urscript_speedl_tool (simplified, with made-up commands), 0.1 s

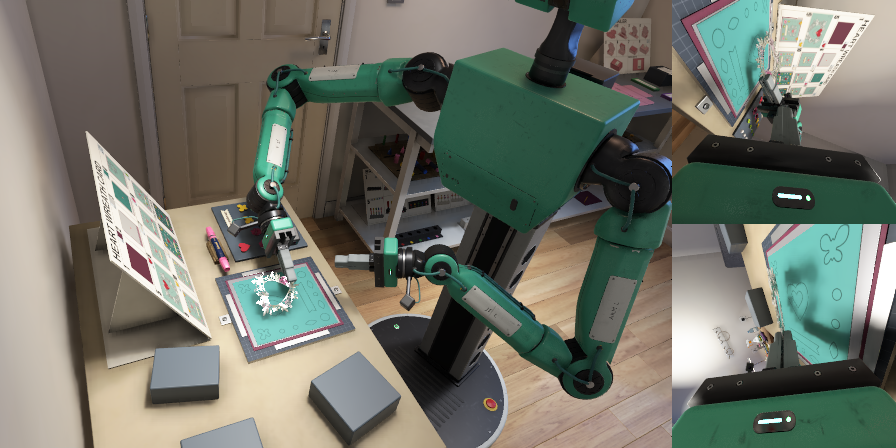R 4 760 758, 38 44 -81, -19 90 39, 1. L 106 694 754, -97 21 12, -22 -97 -10, 0. Base. Camera 1666, 9 62 78, 99 -14 0

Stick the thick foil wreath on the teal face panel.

right: speedl(in_tool([-0.003, -0.002, -0.002, 0.00, 0.00, 0.00]), a=5)
right: rq_move(255)
left: speedl(in_tool([0.022, 0.056, 0.027, 0.39, 0.01, 0.23]), a=5)
left: rq_move(254)
set_base([0.000, 0.000, 0.00])
